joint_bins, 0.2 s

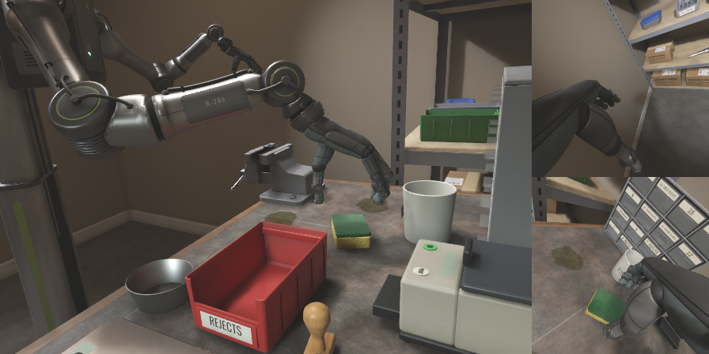R joints 18 48 80 36 -64 18, 661 -629 90, 0 0 -100, 95 -31 0, 90, tips 18 2 148, 25 109 149, 5 110 149, -15 110 145, -33 111 128. L joints 32 51 98 47 -90 15, 688 494 289, 0 0 -100, -100 0 0, 114, tips 18 13 147, 25 -124 148, 5 -124 149, -15 -125 145, -33 -123 122. Torso joints 876. Camera 368 -1253 337, 20 94 -28, 97 -23 -8

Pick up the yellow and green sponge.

129 122 120 122 135 126 187 128 133 128 128 126 128 128 128 128 128 126 128 128 128 128 128 128 128 128 128 128 255 128 128 128 128 128 128 128 128 128 128 128 128 128 128 128 128
